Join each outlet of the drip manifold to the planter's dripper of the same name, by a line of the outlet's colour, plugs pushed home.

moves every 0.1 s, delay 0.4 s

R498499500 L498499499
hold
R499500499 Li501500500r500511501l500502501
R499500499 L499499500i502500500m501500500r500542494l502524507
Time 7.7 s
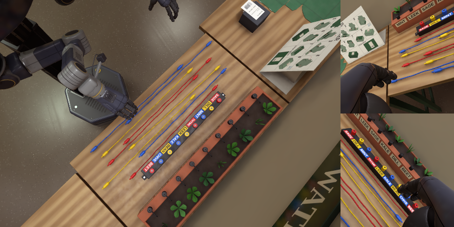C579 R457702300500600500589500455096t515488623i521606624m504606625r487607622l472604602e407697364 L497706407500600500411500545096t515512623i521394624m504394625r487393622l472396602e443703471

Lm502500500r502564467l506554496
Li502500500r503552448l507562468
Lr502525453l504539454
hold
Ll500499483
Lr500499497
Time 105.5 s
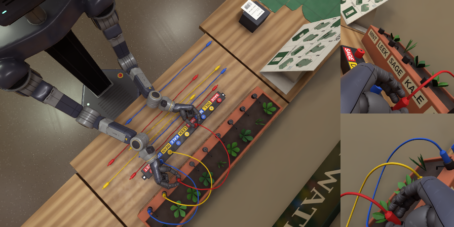C579 R512736222590534473473495404016t517531624i524563626m506561625r490543556l478542550e407746294 L537750287550534420414507450016t516468624i523436625m507437626r490457556l478459551e448766374

R501495501507499521500i499500500r500499503l501499503 L500496498518501514500r500502506l501502505
R500497501504499514500t499502500i499496500m501498500r500499505l501499506 L499497499512500509500t499497500i500501500m499503500r500501507l501501506
R499498501502500508500t499505500i500494500m501496500r500499505 L499498501507500505500t500495500i500504500m500506500
R498498500501500503500i500494500m500496500l500500503 Lt500495500l500500503
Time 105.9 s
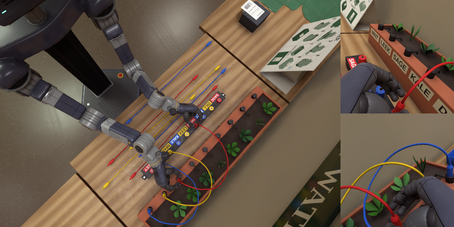C579 R514734222569570483477499403019t516530624i524564626m506564625r490541561l478540554e418728289 L537748286536570439413502451020t516471624i523436625m507435626r490459559l478460553e458756359

Rt500504500i500494499m500495500 L500499501t500495500i500504500m500506500
Rt500504500i500494500m500495500 Lt500495500i500504500m500506499
Rt500504500i500494500m500499500 Lt500497500i500504500m500501499
Rt500501500i500498500m500499500 Lt500500499i500504500
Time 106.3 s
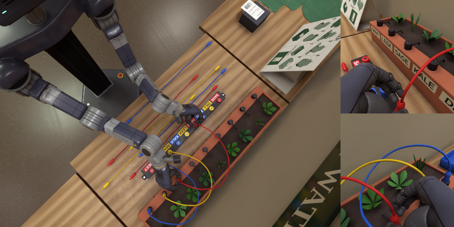C579 R514734222559580487478500402012t515533624i524559626m507561625r490540566l479539560e422719288 L537748286529580448412500452012t515467625i523439625m507440626r490460566l479461559e461751354

Rt501515495i498494497m499493497r500500499l500500499 Li500505500
Rt503531486i496485492m499484492r500500497l500500497 Lt500493498i500502499m500503499
Rt504535483i496483492m499482491l501500497 Lt502475491i498509496m499511495r500500498l500499498
Rt504533484r500500497 Lt503468487i497513494m499515493r500500497l501500497
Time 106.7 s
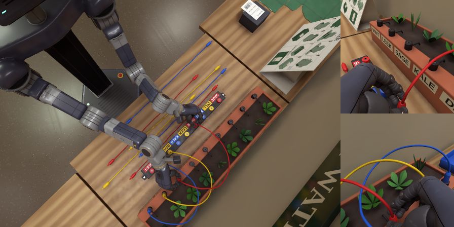C579 R513733222559580487478500402008t515534625i524555626m506559626r490540566l479539560e422719288 L537748286529580448413500452008t515465625i524443625m507441626r490460566l479461560e461751354

R499501500r500500497l501501498 L499502500t503472488i497512495m499514493
R499504500t504537481i494483492m495481490l501500498 L500505500t503473488r500500497l501499497
R500507500t503533484i494485493m495482491r500500497l500500498 L500507500t503472487i497513494m498516492r500500497l501500498
R500510501t503530486i495486494m496483492r500500497l500500498 L499510499t503471486i497514494l500500498
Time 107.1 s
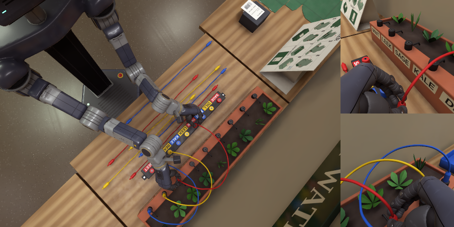C579 R513734222558580487478500402003t516537624i526553625m510558625r490540563l479539557e422719288 L537748286529580447413500452004t515462624i524444625m507442626r490460564l479461558e461751354

R501514503t504530486i497484493r500501498 L498514498t503470485m498517491r500500497l500500498
R501516504m501483491l500501499 L497516498t504469485i497515493r500499498
R499519505t503531485i496483493m501482491r499502499 L497518499t504469484i497516493m496518490
R498521504t504532484i497482492m502481490l500501499 L497520501t504468484r499499499l500499499
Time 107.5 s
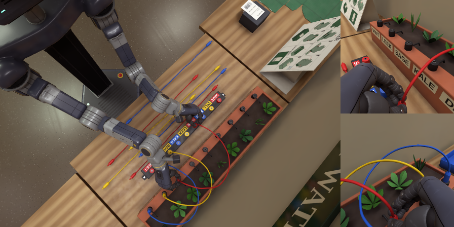C579 R513734222559579486478500402002t516538624i525553625m504558626r490540560l479539554e422720288 L537748286530579447413500452004t516461624i524444625m508441626r490460561l479461555e461751354

R498522502 L499521502t504467483i496517493m496520490r499499499
R497523500t504528486i499482492m505483491 L501519502
R498524498t505529485i500481492 L505517502t503471484i494521491m502504499r500499499
R500524497t505531485 L507517501t503471483i493522491m501502500
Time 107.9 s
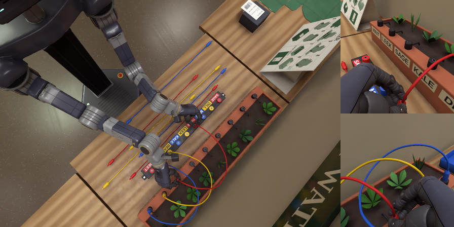C579 R513734223561578485478498402002t515540623i521555626m500557626r490542558l479541553e421722289 L536749286531578446413501451001t516459623i525443625m502442625r490459559l479460553e460752355

R502524498t505532484i500480491m505483491 L507516499t502473485i493521492
R503524499t505533483 L507516498t501477489i492518493m500501500
R502524501t505534482i500479490m505482490 Lt500483493i492515495m500498502
R500524502 L505515501502499502500t500489496i494511496m500496502r500500501l500500501
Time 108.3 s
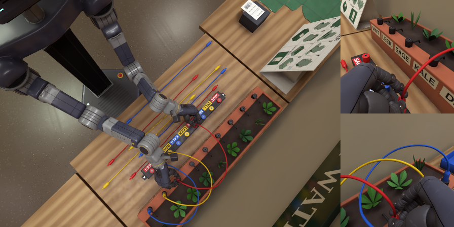C579 R513734222561578485478498402002t515539624i520555626m500557626r490542558l478541553e421722289 L535750286530578446412501452000t517455622i529441626m506457619r490458558l478459553e460753356

R500524502t505536480i500478490m503480488r500501499 L505516503t500494498i496510497m500494503r500501502
Lt499500500i497508498m500493504r500501503l501501502
Rt504537479m501478488
Rt504538478i496478489m501477487l500501499 Lr500500502l501501502
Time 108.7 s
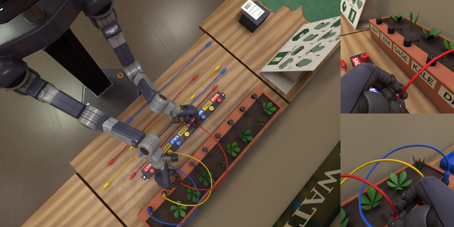C579 R513734222561578485478498402002t516539624i521555626m504558626r490542558l478541553e421721289 L535750285530578446412501452000t516453622i526441626m506456620r490458558l478459553e460752355

hold
R501518500t505539477i495477489m500476486r500500499
R501515498t504540475i494477488
R503516499t504541474m499475485 Lr500500501l500500501
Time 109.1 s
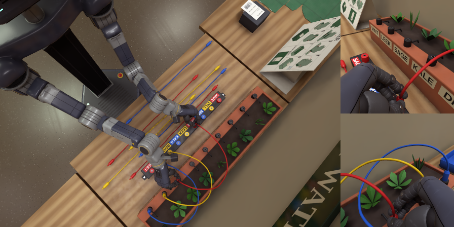C579 R513735222561578485478499402002t517540623i523555626m504559627r490543557l478541552e421722289 L535750285530578446412501452000t516455622i526441627m505455620r490459561l479460555e460753356

R504519500
R504522502
R503524504
R501525505
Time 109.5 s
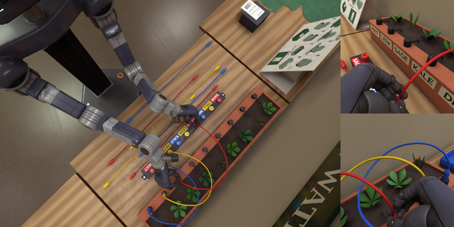C579 R513735222560579486478499402002t517540623i524554626m506559627r490543556l478542551e422721289 L535750285530578446412501452000t516455622i526441627m505455620r490459562l479461556e460753356

R499526505
R498526502
R498526500
R499526499
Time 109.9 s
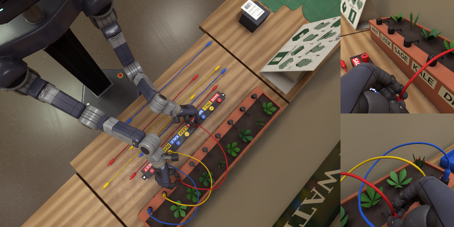C579 R513735223561578485478498403002t518540623i525555626m506560627r490543556l478542551e421722289 L535750285530578446412501452000t516455622i526441627m505455620r490459563l479460557e460753356

R501526498
R502526498
R504526500
R503526501
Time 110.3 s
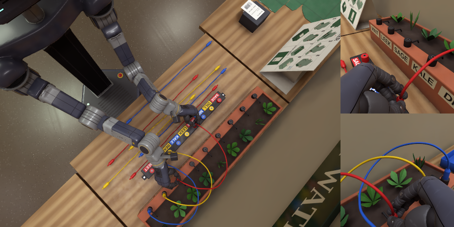C579 R513735223561578485478498402002t518541623i525555626m507560627r490543556l478542551e421723289 L535750285530578446412501452000t517455622i526441627m505455620r490459563l479460557e460753356

R501526501
R500526501
hold
hold
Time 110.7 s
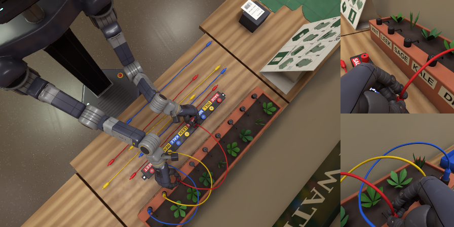C579 R513735223561578485478498402002t518541623i525555626m506560627r490543556l478542551e421722289 L535750285530578446412501452000t517455622i526441627m505455621r490459563l479460557e460753356

L502508501m501493504
L499501501t499504501i498503498m501489504r500501501l500500501
L499500500t498512502i498498498m501484504r500500502l500500502
Lt498516502i498495499m501482504r500500502
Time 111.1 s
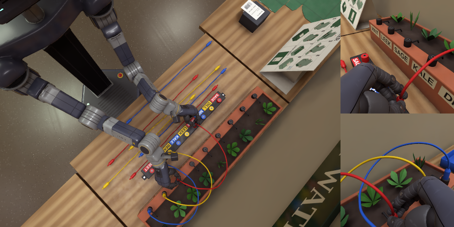C579 R513735223561578485478498402002t518541623i525555626m506560627r490543556l478542551e421723289 L535750285530578446412501452000t517455622i526441627m505455620r490459563l479460557e460753356

L501502502497499499500i498496499m501481505r500500502l500500502
L503503503493499496500m501481506
L504505506488498493500t500503500i497502498m501480506r500501501
L505507507484498490500i496503498m501478507
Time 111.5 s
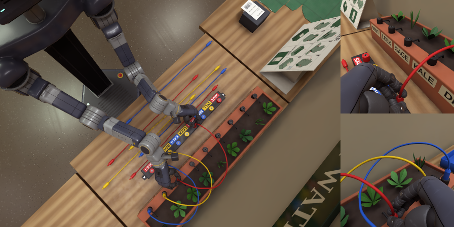C579 R513735223561578485478498402002t518540623i525555626m506560627r490543556l478542551e421723289 L534749285529580447412500452007t516464624i526435626m506449621r490459564l478461558e460752354

L506508508481498488500i496505498m501476507
L507509508479498488500i497506498m501473508
L506509506479498488500i498507498m501474507
L502507502479499488500i501501501m500500501
